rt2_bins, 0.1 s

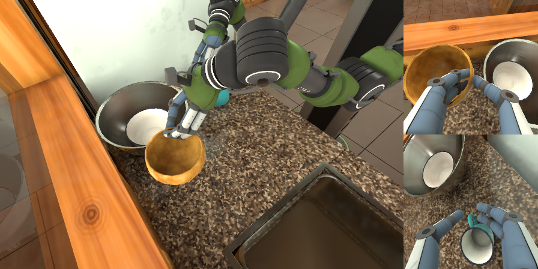R 619 -220 961, 57 0 -82, -41 -87 -28, 23, tips 0 -21 145, 12 19 147, -12 19 146. L 836 -9 1028, 65 -11 -75, -23 -97 -6, 0, tips 0 10 144, 12 -7 146, -12 -6 146. Camera 936 261 1374, -33 -51 -80, -81 59 -4

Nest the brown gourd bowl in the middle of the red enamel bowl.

0 128 128 128 128 128 128 209 128 128 128 128 128 128 128 128 128 126 109 129 128 128 124 255 128 128 128 128 128 128 128 128 128
